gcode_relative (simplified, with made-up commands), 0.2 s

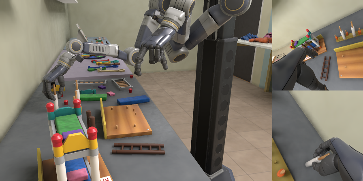R 655 -239 76, 2 3 -100, 100 8 2, 11, tips 15 35 124, 23 59 125, 6 62 125, -10 43 56, -22 42 51. L 441 162 245, 0 0 -100, -100 0 0, 96, tips 15 12 123, 24 -105 124, 6 -106 125, -10 -40 67, -21 -39 60. Base. Camera 929 761 426, -55 -78 -32, -82 58 -1

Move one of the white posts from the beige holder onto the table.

T1 G91 G1 X0.0 Y0.0 Z0.0 A0.0 B0.0 C0.0 S12.8
T1 M100 (thumb) -0.1 -5.0 0.7
T1 M100 (index) 0.1 3.7 0.2
T1 M100 (middle) 0.0 4.4 0.7
